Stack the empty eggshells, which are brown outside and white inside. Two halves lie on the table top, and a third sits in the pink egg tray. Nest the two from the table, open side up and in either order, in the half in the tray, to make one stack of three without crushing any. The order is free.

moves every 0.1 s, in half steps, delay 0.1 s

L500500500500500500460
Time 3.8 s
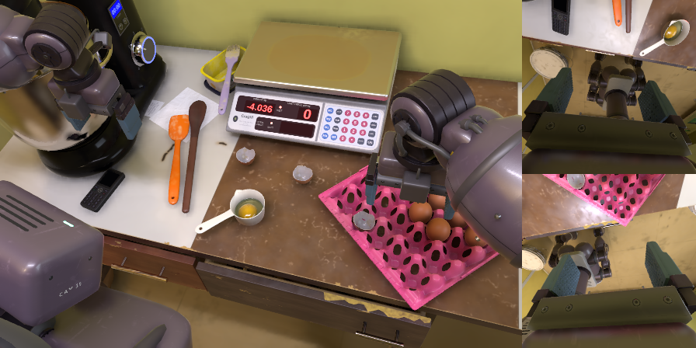C553 R534640339500600501595500469094e575607263 L415635383501600500595500469094e330603387

L506508506497496499460
L516520511494490499460
L530536521490482499500
L544548531486476500463
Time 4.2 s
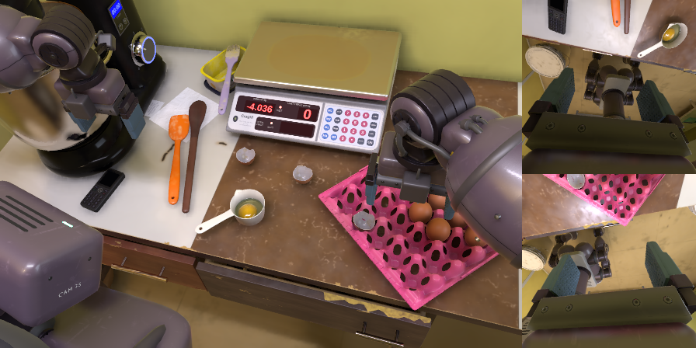C553 R534640339500600501595500469094e575607263 L418639386501600496597498475075e333606389

L553558537482472498500
L557564540482468498500
L557564540482466498500
L557564540482466498500
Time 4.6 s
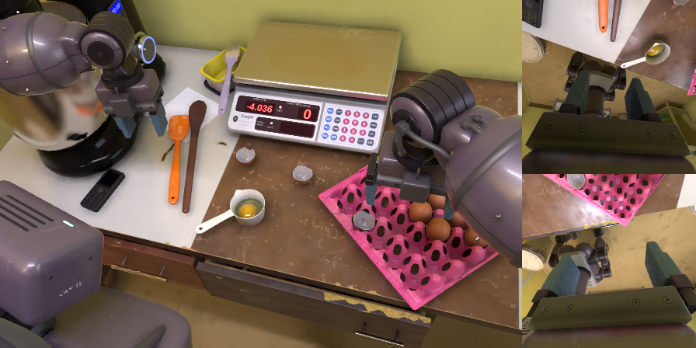C553 R534640339500600501595500469094e575607263 L430651394505599484600495497052e342615393

L558564541481468496500
L558564541481468496500
L498502501500500500500
L500500504
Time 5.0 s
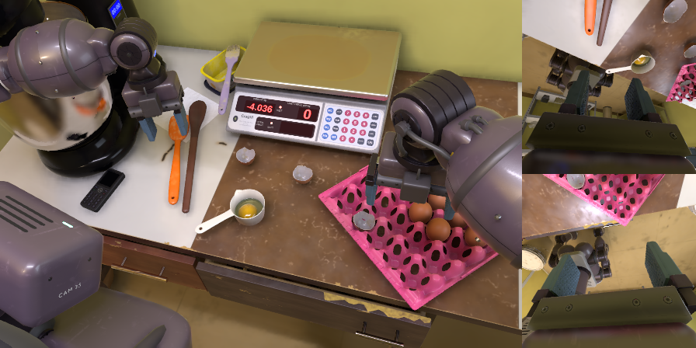C553 R534640339500600501595500469094e575607263 L434656397507597479600494507052e346619394

hold
hold
hold
R488506515498504501460 L491490494503506501500
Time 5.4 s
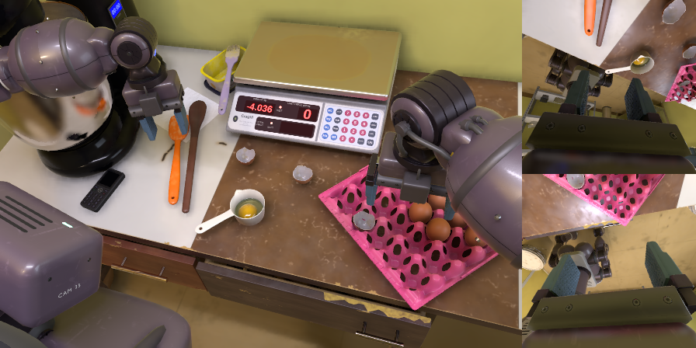C553 R534641339500600501595500469094e575608263 L434656397508597479600494507052e346619394

R475516531495508503460 L479478485507512500500
R457528552492510505460e502568592 L465460480513520501500
R445534562490514507500e494556604 L457448471516524502500
R437540572489516509473e483542611 L452444467516528502500
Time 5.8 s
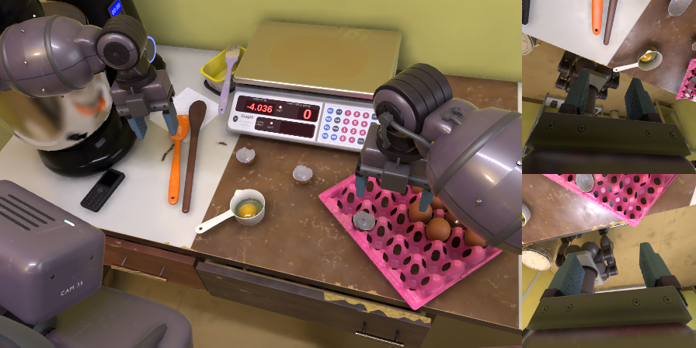C553 R527645348496600496592502462064e575620280 L428649393504599486600495495052e341614393

R435546576488518510500e477540608 L451450465516528502500
R437546579489518509500e472530601 L453448468516528502500
R436544577489518509500e465530597 L456448469516526502500
R435542576489520509500 L464460473511520502500
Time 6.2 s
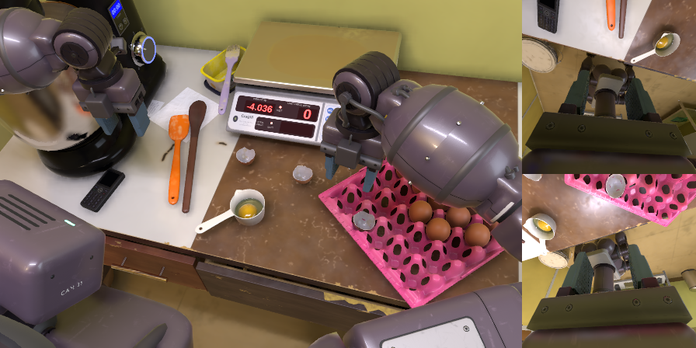C553 R513655364489599488587504450052e569627302 L418638386501600497597498475052e333606389

R435546576489520509500 L476476482506514501500
R436548577489518509500 L490490492503508501500
R437546579488518510500
R436544577488518510500
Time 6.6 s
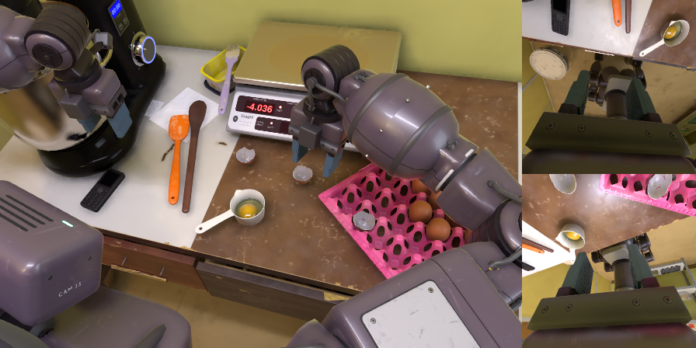C553 R499664380480596481579504439052e558636319 L415635383501600501595500468052e330604388

R436544577489520509500
R434544578489520509500
R436544577489518509500
R436544577489518509500 L498500501
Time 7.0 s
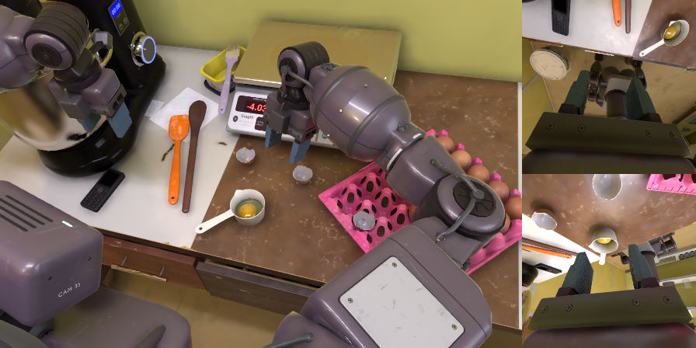C553 R486673396471593475570503428052e544643334 L415635383501600501595500468052e330604388

R438544578489520509500
R439542575489518509500
R445540569491516508500
R457530554493514507500
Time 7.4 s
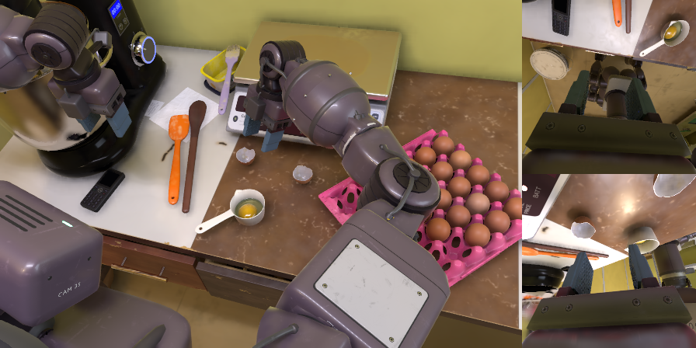C553 R473681411463588472560500420052e527646345 L415635384501600501595500468052e330604387

R472520537496510505500
R488510518
R497504507501502502500
R503502501
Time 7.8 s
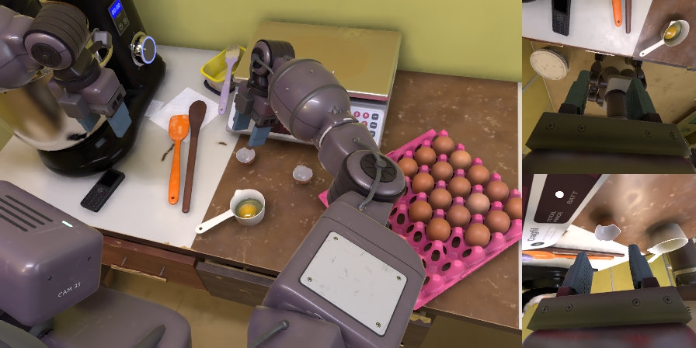C553 R469684416459587472557500418052e520647348 L415635384501600501595500468052e330604387

hold
hold
R500500500
R496510498
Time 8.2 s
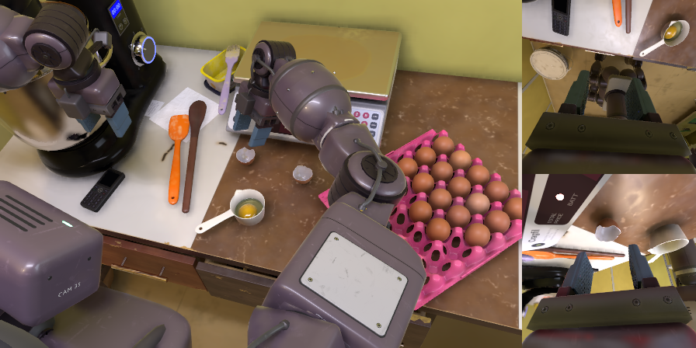C553 R469684416459587472556500417052e521647348 L415635384501600501595500468052e330604387

R491528494
R484542489
R481544489
R480540487
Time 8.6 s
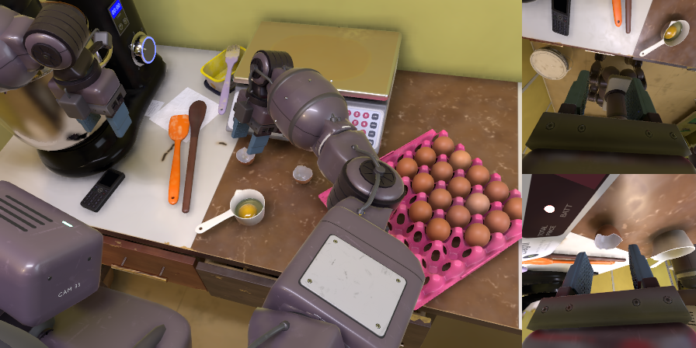C553 R466691414459587472557500417052e520651347 L415635384501600500595500468052e330604387

R482534488
R489526490
R495514496
hold
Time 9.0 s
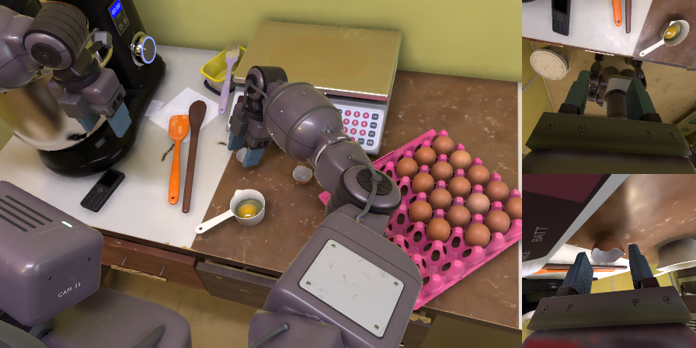C553 R464697412459587472556500417052e519654346 L415635384501600501595500468052e330604387

hold
R500500500500500500493
hold
hold
hold
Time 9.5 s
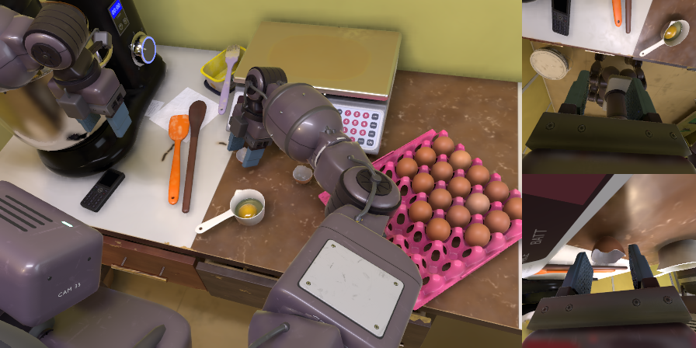C553 R463697412459587472556500417045e519654346 L415635384501600501595500468052e330604387

hold
hold
hold
hold
R500500500500500500497
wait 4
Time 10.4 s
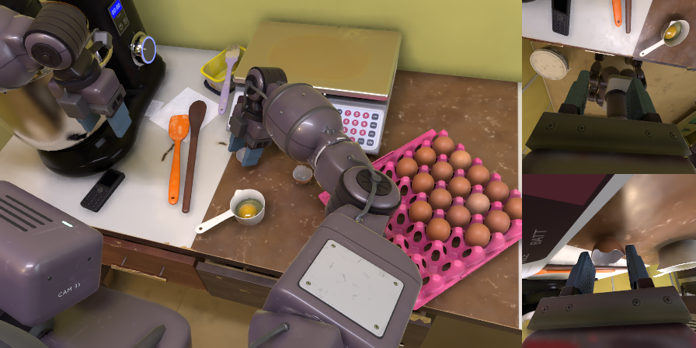C553 R463697412459587472557500417042e519654346 L415635384501600501595500468052e330604387

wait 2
R500482500
R502460499
R509434496
R522424486
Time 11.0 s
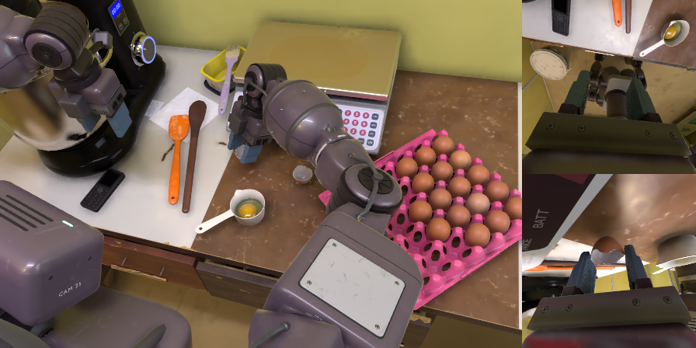C553 R464691412459587472556500417042e521651347 L415635384501600501595500468052e330604387

R548438471
R572462456498502501500
R587484446498504501500
R588492445 L502500499
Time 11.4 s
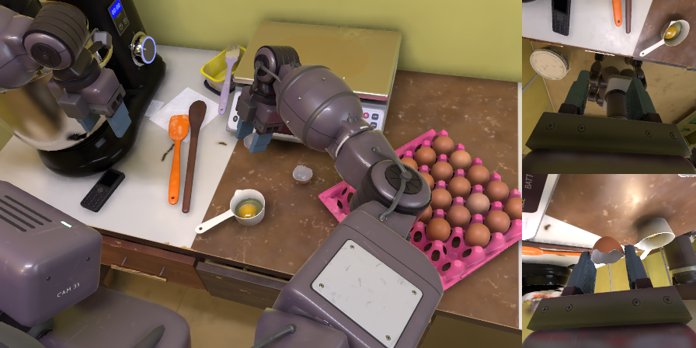C553 R475680405459587472556500417042e535648339 L415635384501600500595500468052e330604387

R588496445500502500500
R588496445
R590496444498502501500
R590498444498502501500
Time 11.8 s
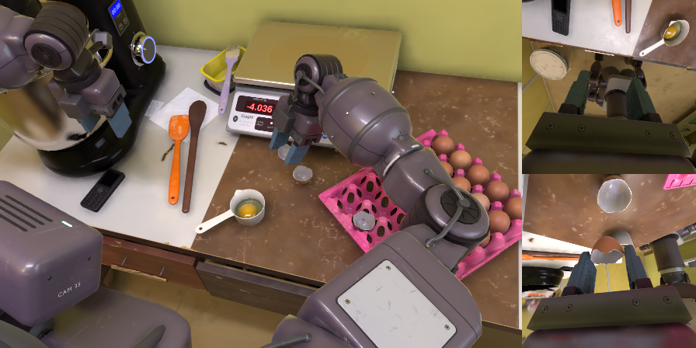C553 R493679394458587473554500416042e550647326 L415635383501600501595500468052e330604388

R590498444498504501500
R590498444
R588496445500502500500
R587496446500502500500
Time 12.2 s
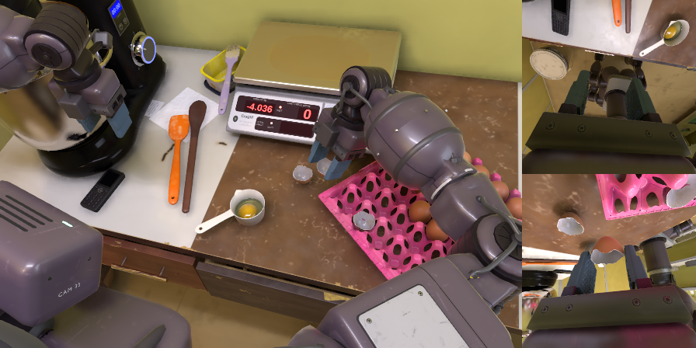C553 R512679382457586474552500415042e562644311 L415635383501600501595500468052e330604387

R583496448
R577498453498502501500
R560498464
R540498477
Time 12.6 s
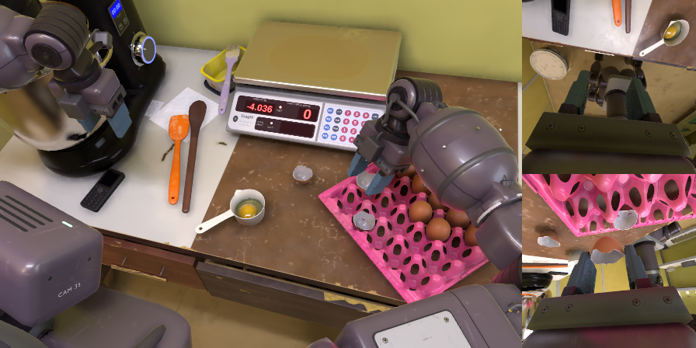C553 R529678372456586475551501414042e568641299 L415635383501600501595500468052e330604387

R518498488
hold
hold
hold
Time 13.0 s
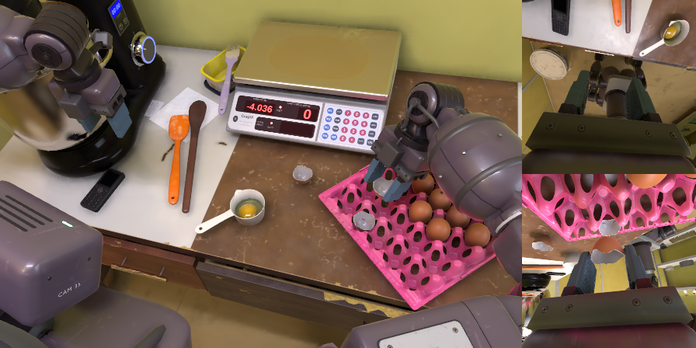C553 R532678370456586474551500414042e569640297 L415635383501600501595500468052e330604388

R488510493
R476520485501502497500
R463532476
R460534476
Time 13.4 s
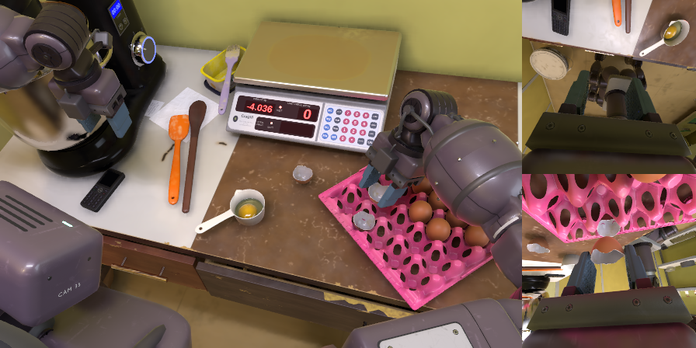C553 R528681367457587475550500414042e569641295 L415635383501600501595500468052e330604387

R467534478
R480530487
R491530494
R496530498
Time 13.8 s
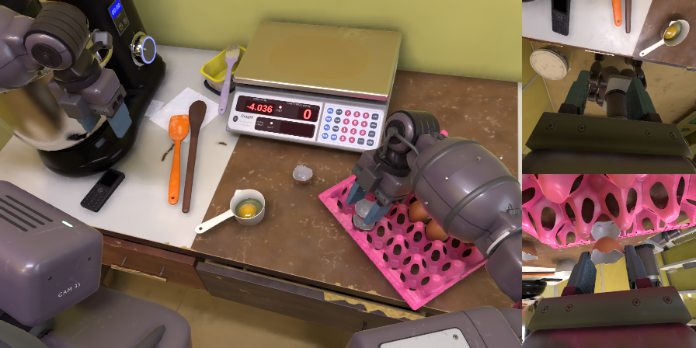C553 R523688364457587475550500414042e569644293 L415635383501600501595500468052e330604388

R499528498
R499524498
R500514500
hold
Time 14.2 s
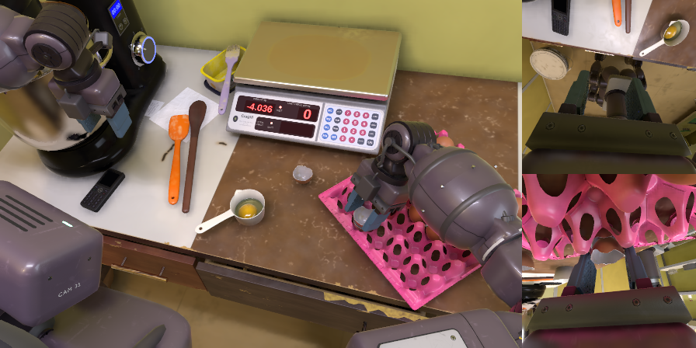C553 R523693364457587475550500414042e569647293 L415635383501600501595500468052e330604388

hold
R500500500
R500500500500500500509
hold
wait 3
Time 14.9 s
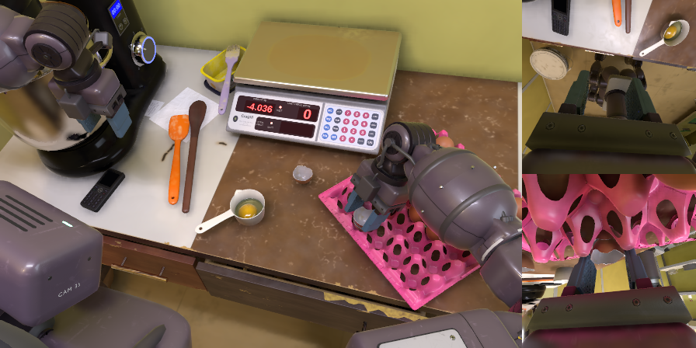C553 R523693364457587475550500414049e569647293 L415635383501600501595500468052e330604387

hold
hold
hold
R504482502
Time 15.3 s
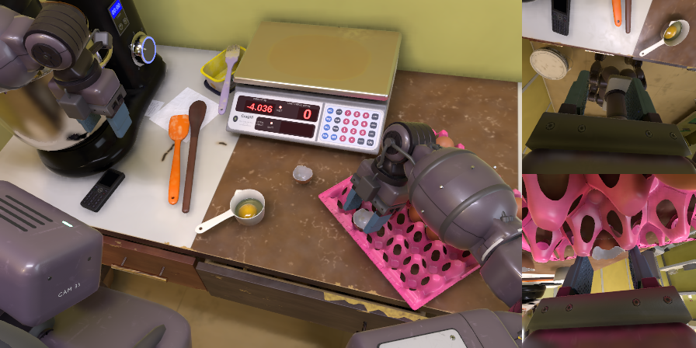C553 R523693364457587475550500414051e569647293 L415635383501600501595500468052e330604388

R505464508
R498452530
R480458551500502500500
R461474573
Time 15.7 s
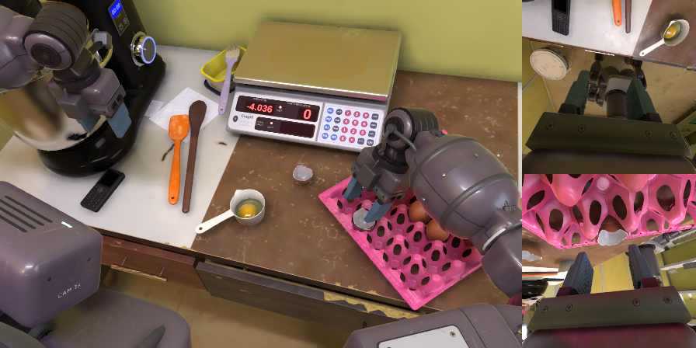C553 R522684370457587475550500413051e567644298 L415635383501600501595500468052e330604387

R447492584500502500500
R440500588500502500500
R439500587500504500500
R443502582
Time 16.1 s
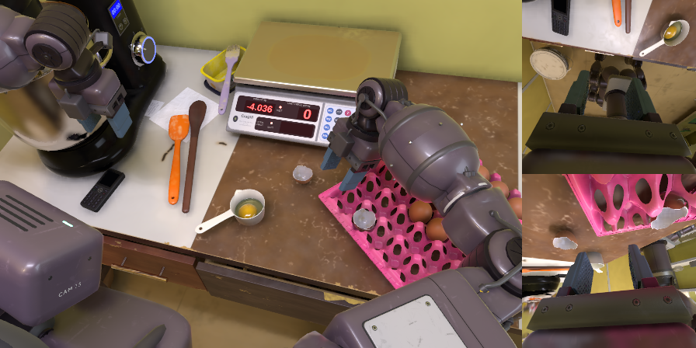C553 R511684387456586475548500412051e557648316 L415635383501600501595500468052e330604388

R449502576
R460502557
R474502538502502499500
R489500519
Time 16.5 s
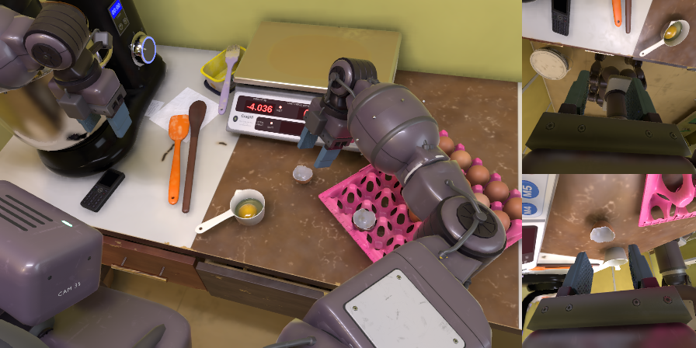C553 R502684399456587476548499412051e548649328 L415635383501600501595500468052e330604387

hold
hold
R499502498
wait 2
R495512496
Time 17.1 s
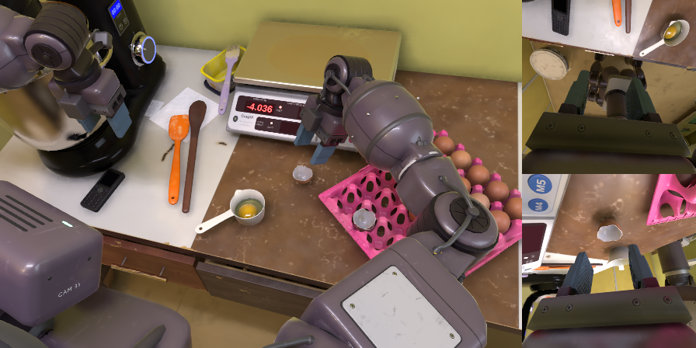C553 R501684400456587476547500412051e547649328 L415635383501600501595500468052e330604387

R489526490500502500500
R483536485
R481538486500502500500
R481536489
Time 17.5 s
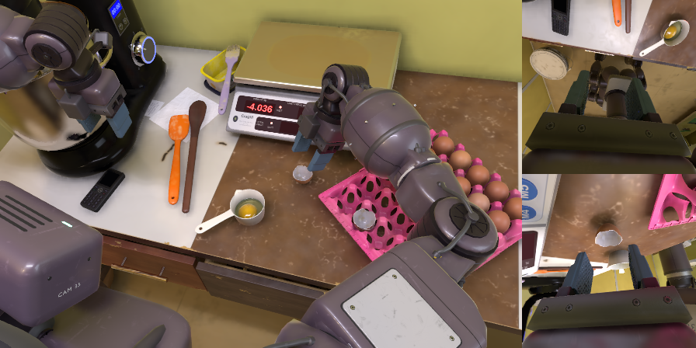C553 R499689398456587477546500411051e547652327 L415635383501600501595500468052e330604388

R482534490
R484528494
R488524493
R493514497
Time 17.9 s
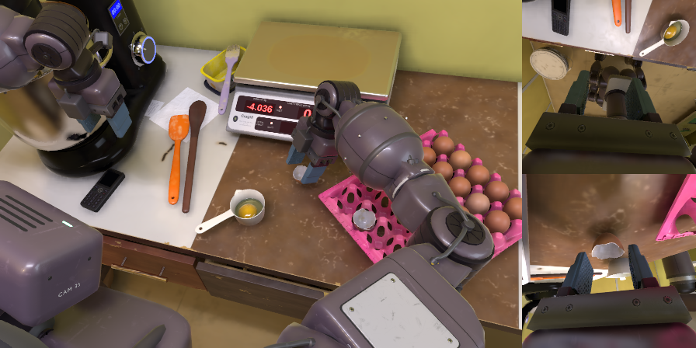C553 R495696396456587477546500411051e546656326 L415635383501600501595500468052e330604388

hold
hold
R500500500500500500493
hold
hold
